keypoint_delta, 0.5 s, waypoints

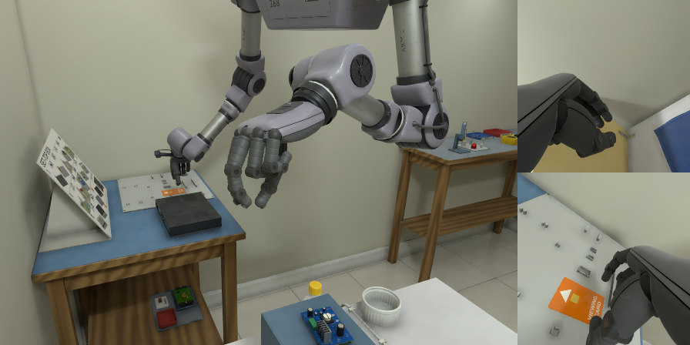R -313 525 1329, -1 100 2, -28 -2 96, 34, tips 15 12 112, 24 80 114, 5 44 74, -11 40 67, -27 38 59. L -8 194 440, -19 93 -32, 80 34 50, 14, tips 15 -32 124, 22 -62 125, 5 -61 126, -11 -40 66, -27 -37 60. Base. Camera 566, 0 34 94, 100 -1 0

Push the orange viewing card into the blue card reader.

R492520499502500495499500503t500500500i500500499m500500500r500500500l500500500 L500500500504502503497499499t500501500i500500500m500500500r500500500l500500500 B500500500
